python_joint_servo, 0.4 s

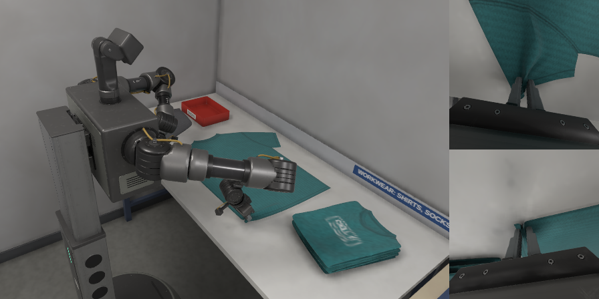R joints 84 37 -125 121 -50 -51 -16, 473 -256 18, 47 0 -88, 0 100 0, 12. L joints 85 22 -129 133 -66 -45 18, 362 206 16, 26 0 -97, 0 -100 0, 12. Torso joints 783. Base. Camera -307 -1071 1046, 52 67 -53, 81 -59 6
right.servo_j([1.464, 0.651, -2.178, 2.114, -0.870, -0.886, -0.286])
right.gripper.move(0.012)
left.servo_j([1.483, 0.380, -2.254, 2.327, -1.152, -0.788, 0.319])
left.gripper.move(0.012)
torso.move(0.783)
base.move(0.000, 0.000, 0.000)

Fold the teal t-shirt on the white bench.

right.servo_j([1.460, 0.637, -2.173, 2.108, -0.876, -0.882, -0.274])
right.gripper.move(0.006)
left.servo_j([1.479, 0.377, -2.256, 2.322, -1.154, -0.785, 0.318])
left.gripper.move(0.006)
